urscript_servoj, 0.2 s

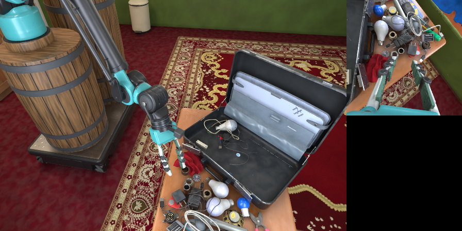R joints -65 72 151 -11 64 -155, 596 695 108, 34 32 -88, 68 -73 0, 44. Camera 1020 779 761, -71 -15 -69, -18 98 -2
servoj([-1.1403, 1.2519, 2.6301, -0.1965, 1.1174, -2.7073])
rq_move(159)

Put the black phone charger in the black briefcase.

servoj([-1.1076, 1.2628, 2.6281, -0.2041, 1.1085, -2.7028])
